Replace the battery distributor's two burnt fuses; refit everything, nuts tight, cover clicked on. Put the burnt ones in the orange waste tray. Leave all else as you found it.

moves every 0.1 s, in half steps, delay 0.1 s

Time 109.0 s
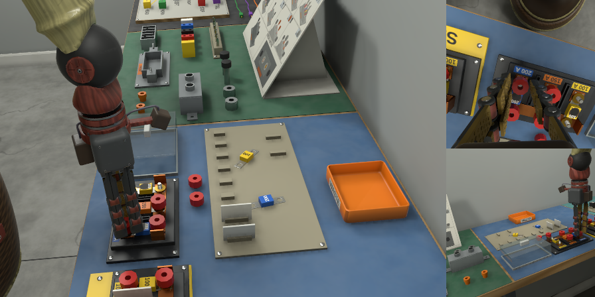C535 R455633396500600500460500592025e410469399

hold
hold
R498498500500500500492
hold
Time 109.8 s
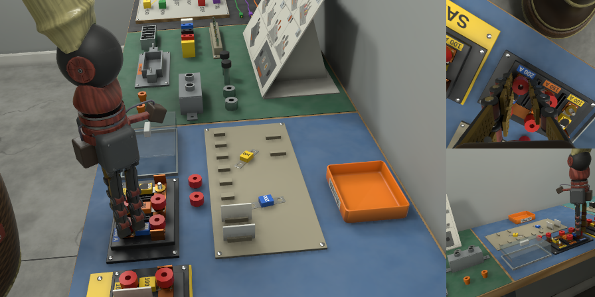C535 R455633396500600500431500572023e410469399

R496498497500384500500
R496498497500382500500
R498498498500382500500
R498498498500382500500
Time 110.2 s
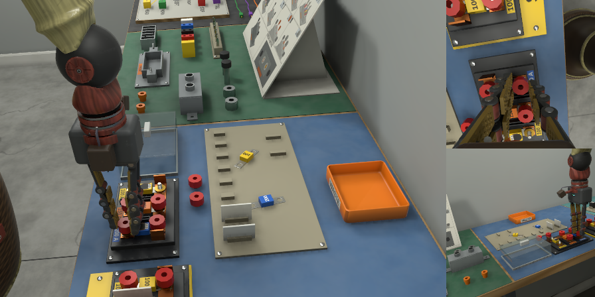C535 R455633396501600500400501492023e410469399

R498498498500382500500
R498498498500384500500
R498498498500384500500
R498498498500382500500
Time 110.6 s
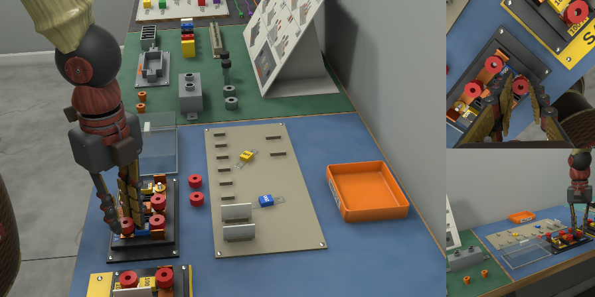C535 R455633396501600500442500418023e410469399

R500498498500382500500
R500498498500382500500
R500498498500382500500
R500498498500382500500
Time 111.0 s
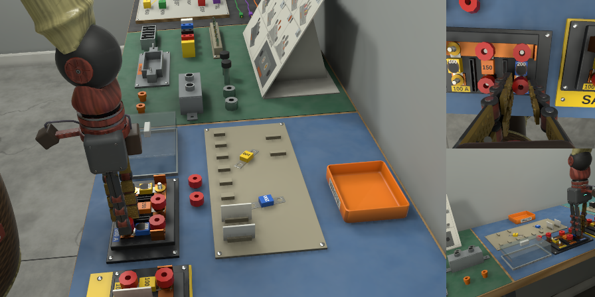C535 R455633395500600500527500404023e410469398

R500498500500384498500
R500498500500384498500
R500498500500382498500
R500498500500382500500
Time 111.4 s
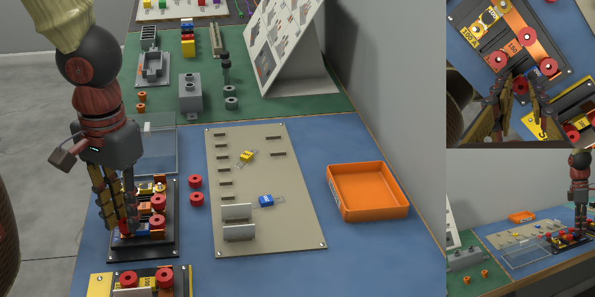C535 R455633395500600500591500459023e410469398

R498498500500382500500
R498498500500382498500
R498498500500384498500
R498498500500384498500
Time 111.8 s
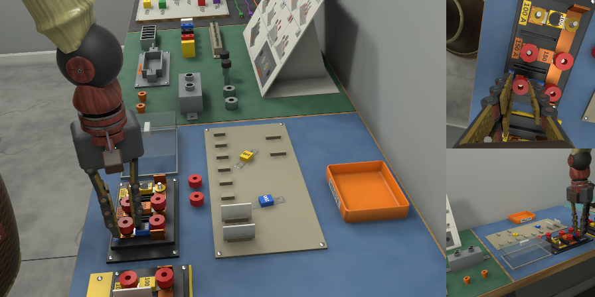C535 R455633395500600500589500545023e410469399

R498498500500408498510
R498498500500456500508
hold
R498498500502500498500
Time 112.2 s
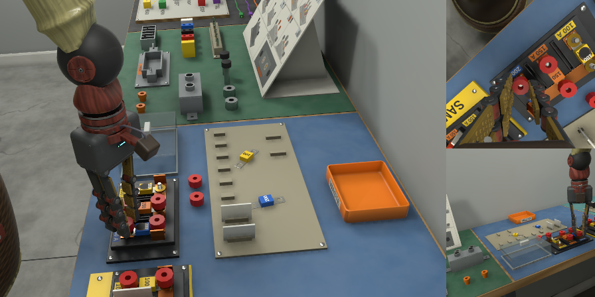C535 R455633395500600500554500584023e410469399

hold
R496496497500500500500
R496496497500526500500
R498496500500574500500
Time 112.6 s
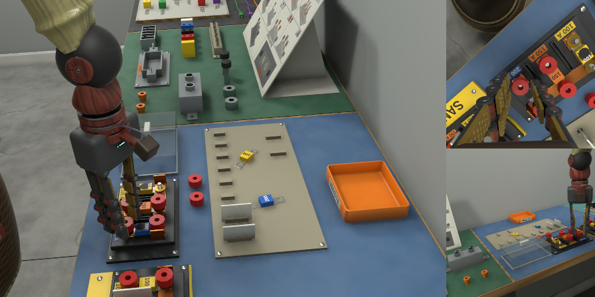C535 R455633396500600500556500583031e409469398

R498496498500606500500
R498496498500616500500
R498496498500618500500
R498496500500618500500
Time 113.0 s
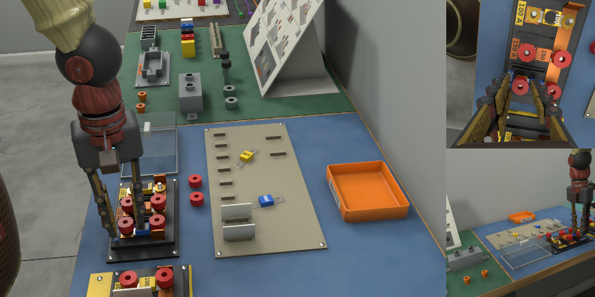C535 R455633395501600500598499519031e409469398

R498498500500616500500
R498498498500616500500
R498496498500618500500
R498496498500618500500
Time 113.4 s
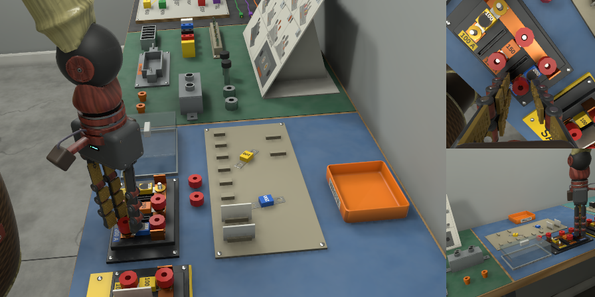C535 R455633396500600500577500437031e409469399

R496498499500616500500
R496498499502616500500
R498496498502618500500
R498496498500618500500
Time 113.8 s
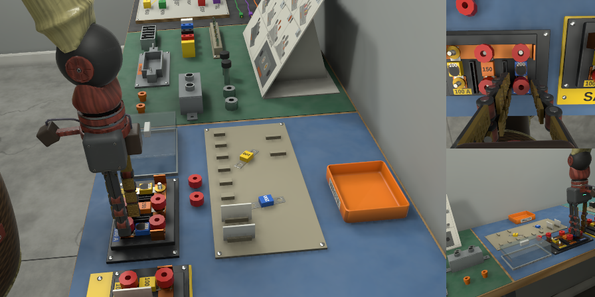C535 R455633396500600500500500400031e409469399

R498498498500616500500
R498498500500616500500
R498496500500618500500
R496496497500618500500
